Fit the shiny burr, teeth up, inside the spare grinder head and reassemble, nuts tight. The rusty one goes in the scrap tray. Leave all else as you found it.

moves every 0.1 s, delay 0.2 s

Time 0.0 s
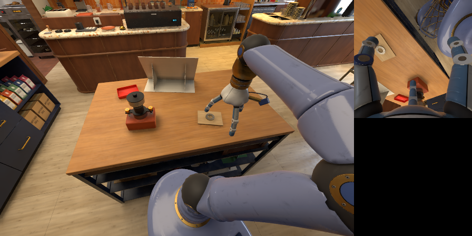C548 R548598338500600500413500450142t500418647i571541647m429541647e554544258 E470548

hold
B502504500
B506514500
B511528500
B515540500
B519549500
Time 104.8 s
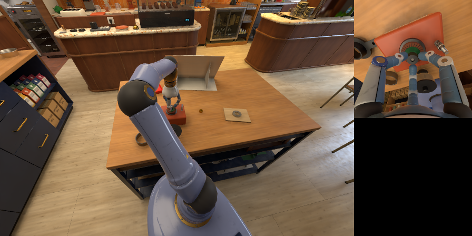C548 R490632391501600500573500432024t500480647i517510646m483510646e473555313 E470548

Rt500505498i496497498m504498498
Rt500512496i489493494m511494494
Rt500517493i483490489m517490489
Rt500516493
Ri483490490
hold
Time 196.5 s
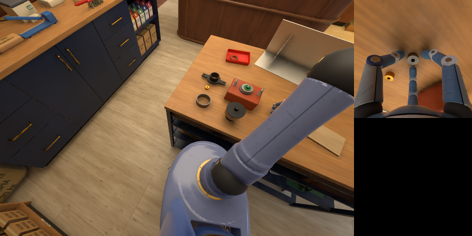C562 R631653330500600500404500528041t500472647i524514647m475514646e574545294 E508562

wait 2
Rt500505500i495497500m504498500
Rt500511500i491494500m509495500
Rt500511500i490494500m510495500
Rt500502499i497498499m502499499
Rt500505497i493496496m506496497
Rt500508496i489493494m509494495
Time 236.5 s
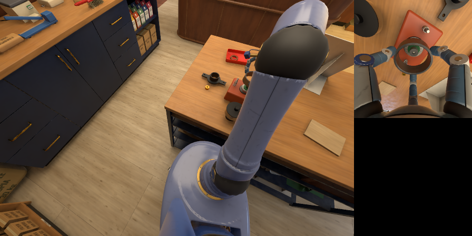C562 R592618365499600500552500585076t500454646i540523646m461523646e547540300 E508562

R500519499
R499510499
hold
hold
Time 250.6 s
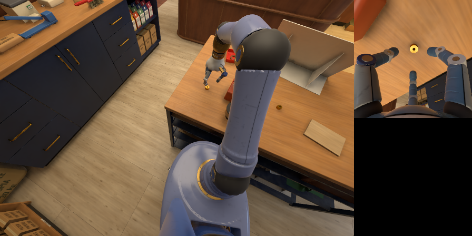C562 R545642385500600500401500515067t500458646i536521646m464521646e541547311 E508562

R501506499
R501500500500500500500
hold
R500500500
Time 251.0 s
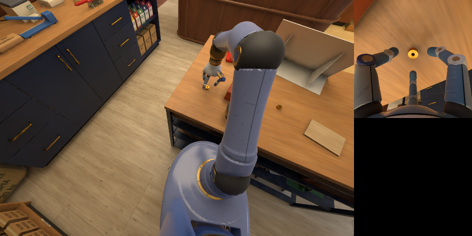C562 R545647385500600500401500511067t500458646i536521646m464521646e542548312 E508562

Rt500502500i498499500m502499500
R500503500t500508500i493496500m507496500
R500506500t500511500i490494500m510494500
R500508499t500511500i490494500m510494500
R500509499t500502500i496498499m503498500
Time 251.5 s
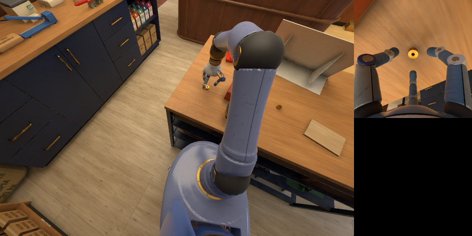C562 R545648385500600500401500510059t500463646i533519647m468519646e542549313 E508562

R500509500t500507498i490494496m509495497
R500507500t500502500i498499500m502499500
R500506500t500505499i494497499m506496499
R500505500t500498501i503502502m498501502
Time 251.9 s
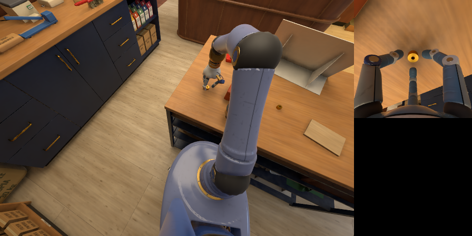C562 R545651385500600500401500510043t500470646i525514645m475515646e542550314 E508562

Rt500502500i497498500m503498500
Rt500499501i503502501m497502501
Ri502501501
hold
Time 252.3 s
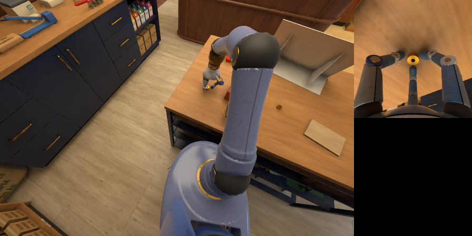C562 R545653385500600500401500510037t500472646i522513646m478513646e542550314 E508562

Rt500502501i498499501m502499501
Rt500507500i493496500m507496500
Rt500511500i490494500m510494500
Rt500504499i495497498m504497498
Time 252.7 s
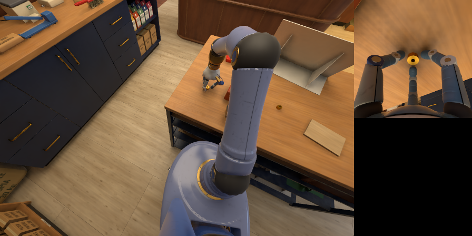C562 R545653385500600500401500510037t500473647i523513647m477513647e542550314 E508562

Rt500501500i498499500m501499500
Rt500501500i499499500m501500500
Rt500506499i494496498m506497499
Rt500507498i491495496m508496497
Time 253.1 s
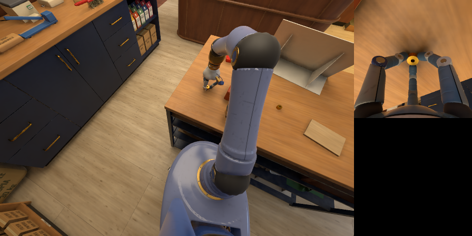C562 R545653385500600500401500510024t500480646i517510646m483510646e542550314 E508562

Rt500507497i491495496m508495496
Rt500507496i490494495m509495495
Rt500509496i489493494m511494494
Rt500508496m510494495
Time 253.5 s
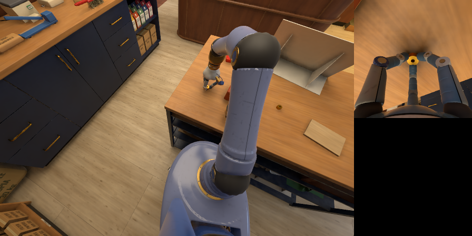C562 R545653385500600500401500510020t500482646i515509646m484509646e542550314 E508562

hold
R500498500i489494494
R500491500
R501482500500498500500
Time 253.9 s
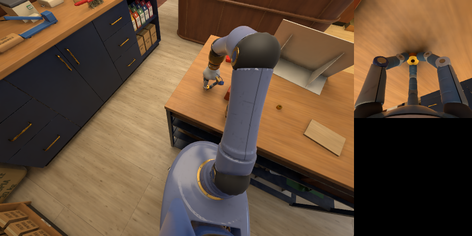C562 R545653385500600500401500510019t500482646i515508646m485509646e542550314 E508562

R504469499500492500500
R509459497500485500500e503487484
R518453494500477500500t500509496i488494494e507486481
R527452491500470500500t500510495i487493493m512493493e513486480
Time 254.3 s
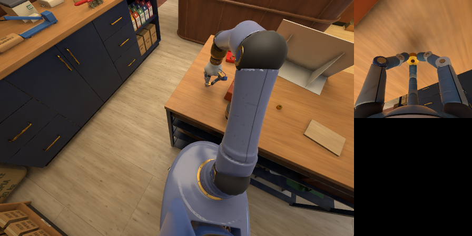C562 R546643384500600500400500502019t500482646i515508646m485509646e543548311 E508562

R537457488500467500500t500512495i485492492m514492492e516488481
R543462486500467500500m515491492
R545470485499467500500
R544477485499469500500
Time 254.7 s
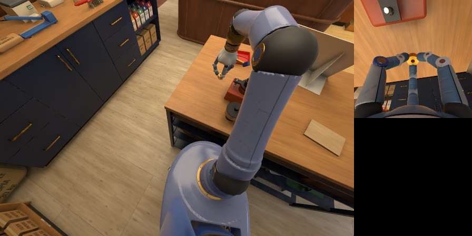C562 R559624380500600501408500460019t500482646i515509646m485509645e547542303 E508562

R536485488500476500500
R527490491500484500500
R515495495500492499500
Rt500510495i487493493m512493493
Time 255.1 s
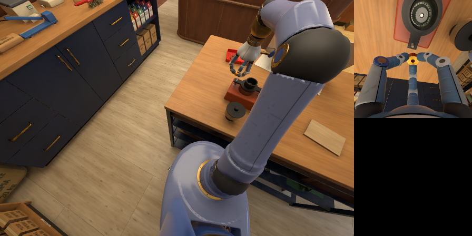C562 R576615374499600500432500427019t500482646i515509646m485509646e554540297 E508562

Rt500508497i489494495m510494496
hold
Rm510494495
R500502500t500508496
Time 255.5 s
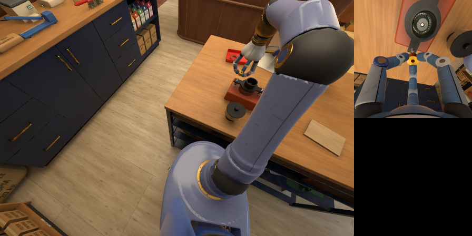C562 R578615373500600500435500424019t500482646i515509646m485509646e555539296 E508562

R501505500
R501506501
R501505501
R501505500
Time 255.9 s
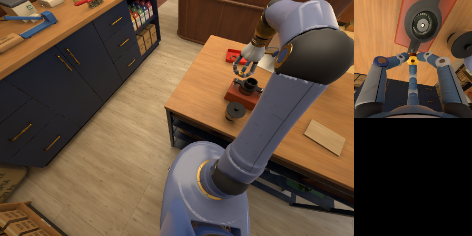C562 R578616374500600500435500424019t500482646i515509646m485509646e555539297 E508562

R501505500
R500506500
R499506500
R500505499
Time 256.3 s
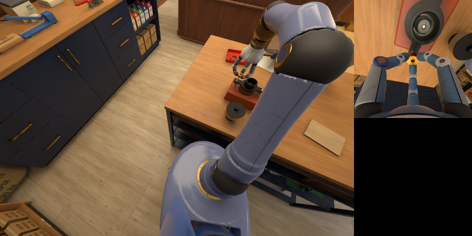C562 R579619374500600500435500424019t500482646i515509646m485509646e556540298 E508562

R500505500
R500505500
R500505500
R500505500
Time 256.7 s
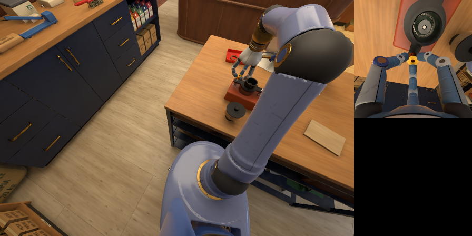C562 R579621374500600500435500424019t500482646i515509646m485509646e556540298 E508562

R500505500
R500505500
R500504500
R500503500
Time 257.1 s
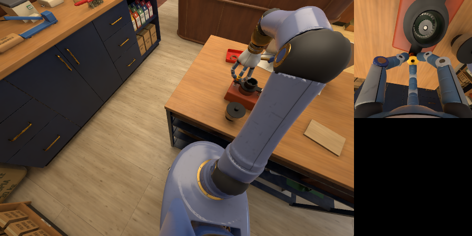C562 R579623374500600500435500424019t500482646i515509646m485509646e556541298 E508562

R500503500
R500503500
R500500500t500510496i487492493m513492493
Ri486492492
hold
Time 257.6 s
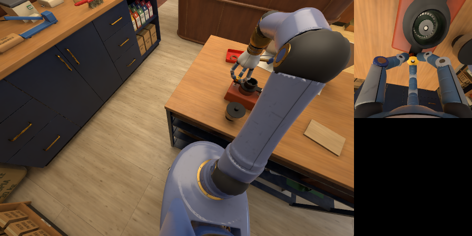C562 R579624374500600500435501424019t500482646i515509646m485509646e556541299 E508562

Rt500510495
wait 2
R500500500500505500500t500508496i489493494m511493494
R500500500500514500500
R501500500500531500500
R501500500499546501500
